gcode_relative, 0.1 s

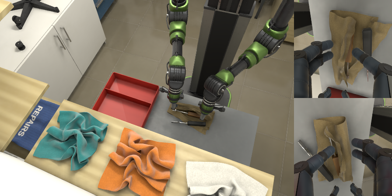R 391 -107 91, -23 8 -97, -97 -2 23, 30, tips 0 -24 145, 12 24 146, -12 24 146. L 397 45 88, -21 -4 -98, 98 -1 -21, 34, tips 0 25 145, 12 -26 146, -12 -25 146. Base. Camera 951 33 1183, -42 -24 -88, -38 92 -8

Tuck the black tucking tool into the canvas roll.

T1 G91 G1 X1.5 Y-1.2 Z-0.4 A0.2 B-0.7 C0.0 S19.5
T2 G91 G1 X-0.2 Y-1.2 Z-0.3 A0.1 B-0.4 C0.0 S29.8
